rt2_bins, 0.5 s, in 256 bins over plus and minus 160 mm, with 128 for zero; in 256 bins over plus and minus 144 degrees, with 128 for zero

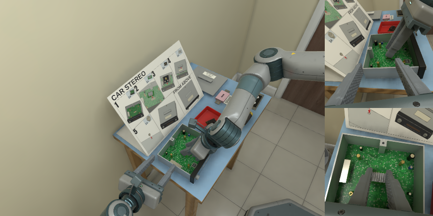R 615 42 36, 50 -1 -86, -3 -100 0, 29. L 641 168 99, 9 -88 -47, -99 -10 0, 70. Base. Camera 406 423 815, 40 -50 -77, -82 -56 -7

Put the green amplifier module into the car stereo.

0 128 128 131 128 128 128 255 128 128 128 128 128 128 115 128 128 128
